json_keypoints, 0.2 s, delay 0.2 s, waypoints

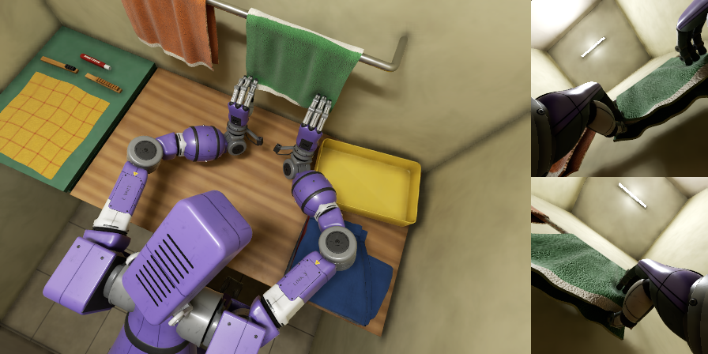R 713 -146 313, 91 1 41, -41 0 91, 50, tips 15 14 124, 21 79 125, 4 79 125, -12 80 121. L 709 51 292, 87 1 50, 50 1 -87, 0, tips 15 -38 125, 22 -50 126, 5 -51 126, -12 -47 122. Base. Camera 219 -159 987, 32 8 -94, 39 -92 5
{"right": {"points": [603.1, -146.4, 264.7, 727.0, -145.4, 281.4, 698.6, -145.7, 345.4], "thumb": [14.8, 14.1, 124.1], "index": [20.7, 79.1, 125.4], "middle": [4.1, 79.3, 125.4], "ring": [-12.2, 79.5, 121.3]}, "left": {"points": [605.1, 50.1, 232.1, 714.0, 50.8, 283.6, 703.9, 50.6, 300.9], "thumb": [15.0, -37.8, 125.3], "index": [21.8, -50.4, 125.7], "middle": [4.7, -51.0, 126.2], "ring": [-12.4, -47.0, 122.0]}, "base": [0.0, 0.0, 0.000]}

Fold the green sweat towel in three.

{"right": {"points": [605.0, -153.9, 263.8, 728.9, -153.0, 280.5, 700.6, -153.3, 344.4], "thumb": [14.9, 13.9, 124.1], "index": [20.7, 79.2, 125.4], "ring": [-12.2, 79.7, 121.4]}, "left": {"points": [605.1, 50.0, 232.1, 714.1, 50.8, 283.5, 703.9, 50.6, 301.0], "thumb": [20.9, -79.7, 102.5], "index": [17.8, -25.2, 112.6], "middle": [5.0, -37.5, 118.8], "ring": [-12.4, -47.3, 122.0]}, "base": [-0.7, 0.1, 0.000]}
